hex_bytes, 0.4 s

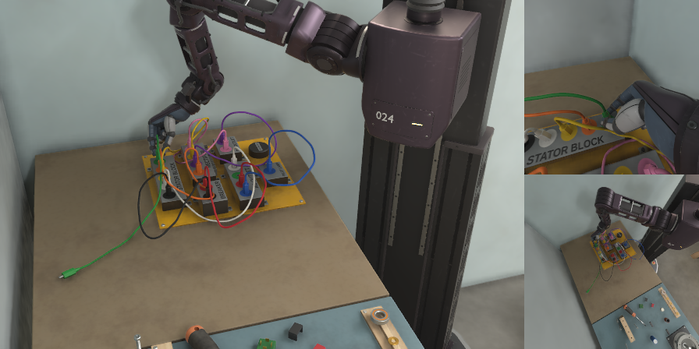R -246 778 1296, -9 76 -65, -95 14 29, 2, tips 14 29 104, 13 50 106, 6 38 53, -9 36 47, -18 35 43. Base. Camera 829, -1 55 84, 100 1 0

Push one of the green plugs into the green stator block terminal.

7F18017FF800800800FFF80A85B7DC80C7AA7CF800800800800800800800800800800800800
